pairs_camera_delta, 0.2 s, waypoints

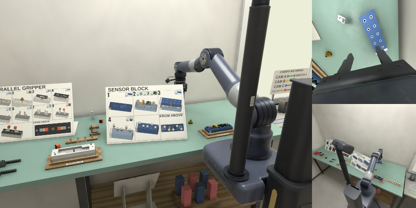R 161 -26 1487, 2 94 33, -29 -32 90, 68. Base. Camera 586, -1 -94 -35

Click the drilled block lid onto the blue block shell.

position x=-23 y=+7 z=+30 rotation rx=+0.4 ry=-9.0 rz=-2.8 | base forward=+0 left=+0 turn_left=+0.0
